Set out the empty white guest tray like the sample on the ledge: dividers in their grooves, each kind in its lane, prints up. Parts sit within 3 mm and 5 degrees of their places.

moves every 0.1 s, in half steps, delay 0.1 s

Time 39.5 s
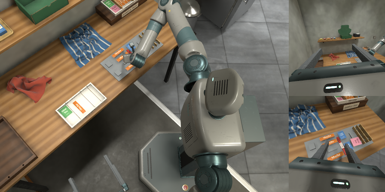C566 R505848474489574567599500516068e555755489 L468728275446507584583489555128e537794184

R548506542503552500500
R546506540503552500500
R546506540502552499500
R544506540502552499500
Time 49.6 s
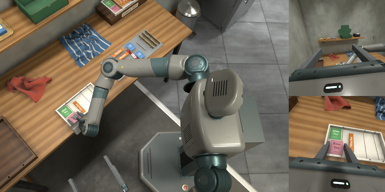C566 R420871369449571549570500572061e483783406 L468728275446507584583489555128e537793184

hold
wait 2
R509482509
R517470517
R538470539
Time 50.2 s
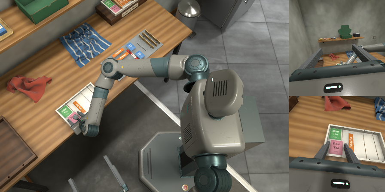C566 R420870370449570550570500572061e483783406 L468728275446507584583489555128e537793184

R558482559497500500500
R571494572
R569502571
R552516551
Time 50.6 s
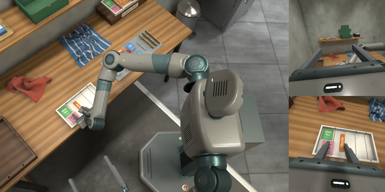C566 R428867378449571549570501572061e485781416 L468728275446507584583489555128e537793184

R532526531
R514524512
hold
R496504495
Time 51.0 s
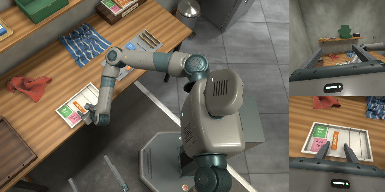C566 R433871383449571549570501572061e488783423 L468728275446507584583489555128e537793184

R490500490
R487498485
R484498484
R488498487
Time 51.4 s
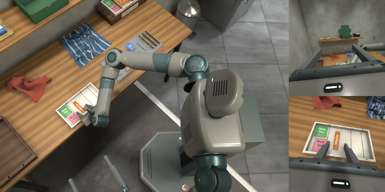C566 R431871381449571549570501572061e487783420 L468728275446507584583489555128e537793184

hold
hold
hold
hold
hold
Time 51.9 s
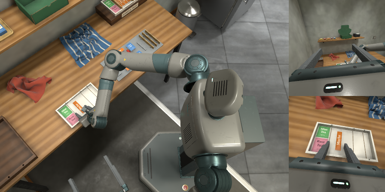C566 R430871380449571549570501572061e487783419 L468728275446507584583489555128e537793184

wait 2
R501478502e493484500
R504456505e490472507
R511432519
R524418537499502498500
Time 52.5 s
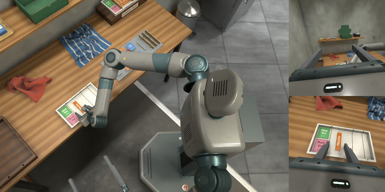C566 R430867380449571549570501572061e486782420 L468728275446507584583489555128e537793184

R541418564496502495500
R554424589495502494540
R568438609495500494540
R575450618494500495531
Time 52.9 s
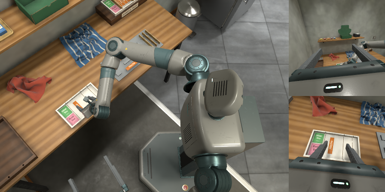C566 R437854392451573547570500571102e490771436 L468728275446507584583489555128e537793184

R579462623494500495500
R578470626e582458621
R580476625498502497500e586458613
R581482626
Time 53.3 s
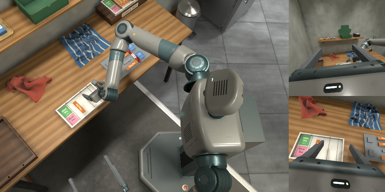C566 R450849412453576545570501572109e503765457 L468728275446507584583489555128e537793184

R581486626
R582490628503502500500
R582494628504502502500
R584498627506500505500
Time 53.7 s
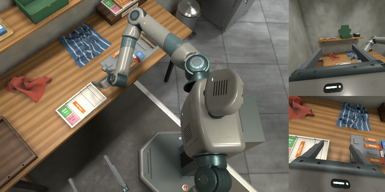C566 R460847429453576546570501571109e515761469 L468728275446507584583489555128e537794184

R584500627507500507500
R583504625509500509500
R583508625511500509500
R583512625513500511500
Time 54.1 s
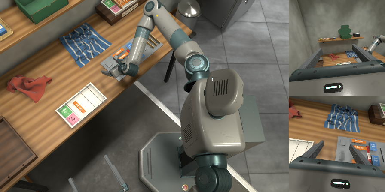C566 R473848449450572548570501571109e536758482 L468728275446507584583489555128e537794184

R583520622514502512500
R581528619512502513500
R570536605511500512500
R560540590510500510500
